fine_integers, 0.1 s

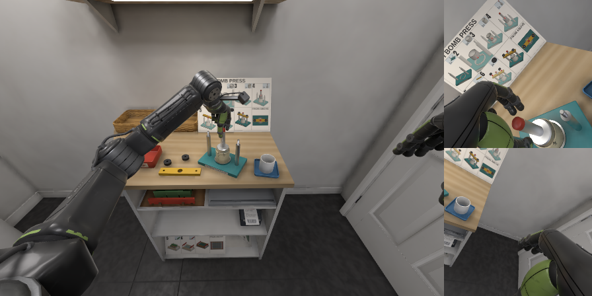R 390 -233 303, 0 0 -100, 100 0 0, 96, tips 15 -12 123, 21 106 124, 4 106 125, -13 107 122, -28 104 102. L 626 188 170, 0 0 -100, -100 0 0, 42, tips 15 -18 124, 24 -75 125, 6 -76 125, -10 -40 66, -21 -39 59. Camera 106 26 494, 76 24 -60, 30 -95 0
39020,-23298,30290,-22194,-22204,-44,9600,1498,-1196,12309,2111,10565,12424,396,10618,12530,-1253,10668,12163,-2814,10436,10223,62648,18797,16955,-22141,22244,39,4235,1492,-1798,12444,2361,-7496,12539,621,-7569,12491,-970,-3984,6568,-2136,-3881,5949

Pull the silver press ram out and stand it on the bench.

39026,-23254,30294,-22190,-22198,-43,9600,1493,-1193,12310,2112,10562,12425,394,10616,12531,-1256,10666,12164,-2816,10434,10224,62652,18981,14103,-22172,22244,-14,3803,1542,-2250,12395,2361,-7242,12539,620,-7300,12492,-973,-3975,6568,-2129,-3884,5971
